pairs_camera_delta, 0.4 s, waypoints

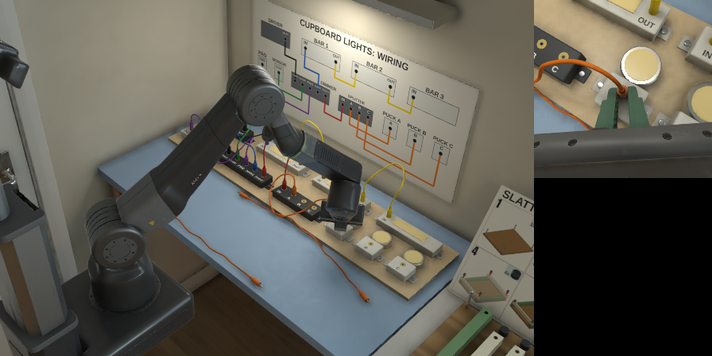R 204 120 1767, 9 30 95, 99 12 -13, 12. Camera 1233, 1 -79 -61

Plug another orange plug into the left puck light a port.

position x=+0 y=+0 z=+0 rotation rx=-0.4 ry=-0.3 rz=+0.4 grip=+12
